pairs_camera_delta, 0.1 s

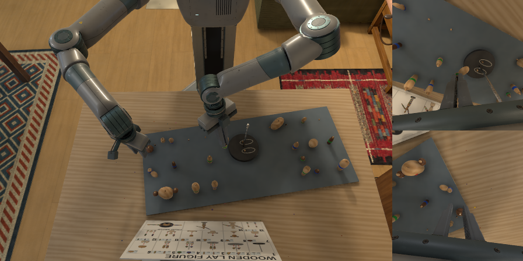R -205 79 1080, 9 41 91, -89 -37 25, 26. L 101 42 1067, 22 64 74, 77 -58 27, 4. Base. Camera 1089, -6 -48 -88

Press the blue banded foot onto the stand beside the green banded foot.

R: position x=+17 y=+47 z=+16 rotation rx=+0.6 ry=+0.4 rz=-0.3 | L: position x=+8 y=-15 z=+16 rotation rx=+1.2 ry=+5.5 rz=+10.1 grip=-4 | base forward=+0 left=+0 turn_left=+0.0
